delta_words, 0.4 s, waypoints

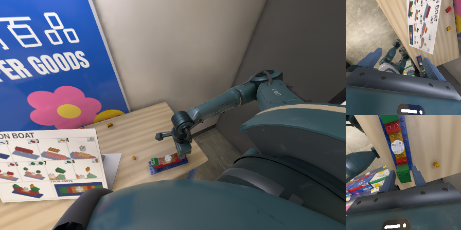R 33 499 262, 1 100 1, -30 -1 95, 44. L -402 57 47, 0 100 -1, 29 1 96, 110. Base. Head -33 45. Camera 580, 0 70 71, 100 0 0

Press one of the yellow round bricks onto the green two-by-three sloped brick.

R left 37 up 47 away 19 cw 5 close 12 L right 0 B500500500 E500500
